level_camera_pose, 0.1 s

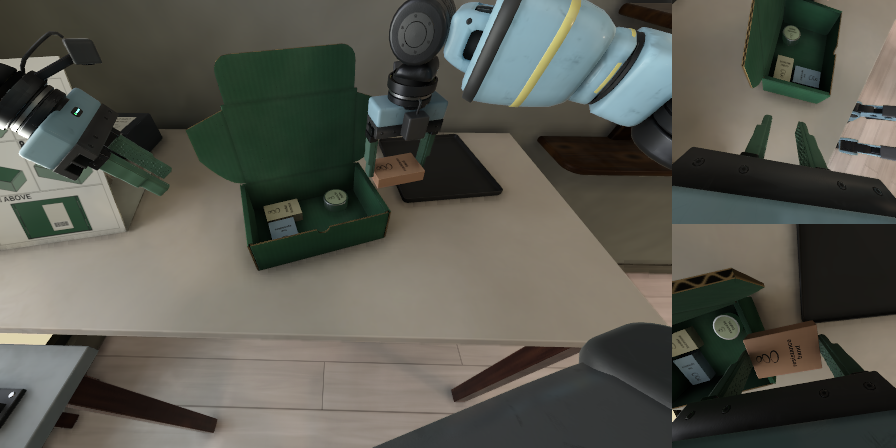R 110 286 404, 0 100 1, 97 -1 24, 88. L -261 238 306, 52 84 17, 33 -2 -94, 34. Base. Head -17 48. Camera 395, 0 74 67, 100 0 0
R528572351500600501597499524088 L435560327552584517533498406034 B500500500 E500500

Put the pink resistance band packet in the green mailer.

R516572344500600500596499528087 E500499
